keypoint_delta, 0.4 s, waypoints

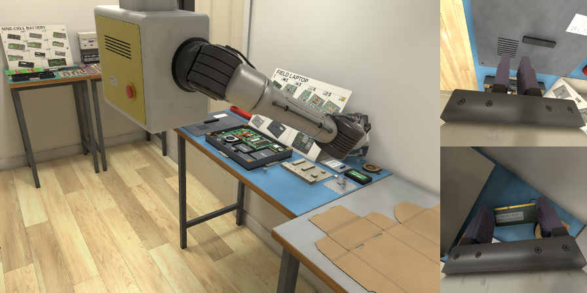R 536 579 1187, 29 83 48, 95 -18 -25, 67. L -77 499 1507, 0 100 0, 83 0 55, 15. Base. Camera 624, 1 44 90, 100 -3 0

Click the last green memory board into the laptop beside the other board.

R391483410498488514490501510 L500500500 B500500500
